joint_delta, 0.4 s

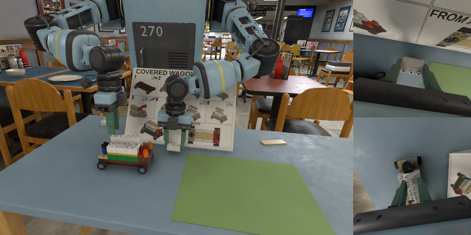R joints 83 26 -90 91 -110 80 -22, 467 -104 123, 1 0 -100, -100 3 -1, 25. L joints 72 24 -95 95 -123 75 69, 391 81 33, 1 0 -100, 13 99 0, 47. Torso joints 486. Base. Camera 1044 137 401, -92 -7 -37, -9 100 2

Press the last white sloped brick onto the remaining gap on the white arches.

R509656450665497466289503 L577485469516568506169489 B500500500
